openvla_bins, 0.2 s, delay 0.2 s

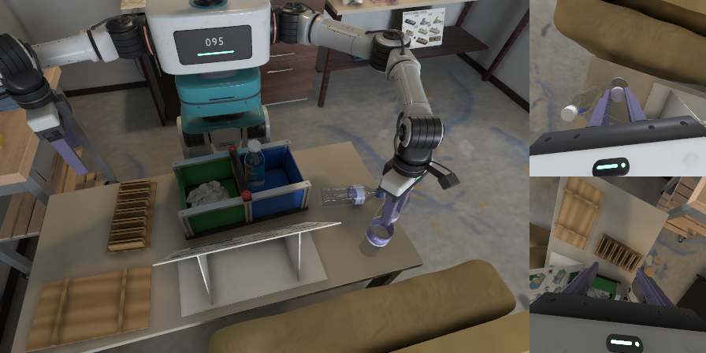R -457 -51 715, -1 62 79, -48 -69 54, 90. L 321 97 740, 9 70 71, -76 51 -40, 31. Base. Camera 1616, 1 -62 -79

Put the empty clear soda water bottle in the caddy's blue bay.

128 128 128 128 128 128 178 111 102 108 127 124 123 53 128 128 128
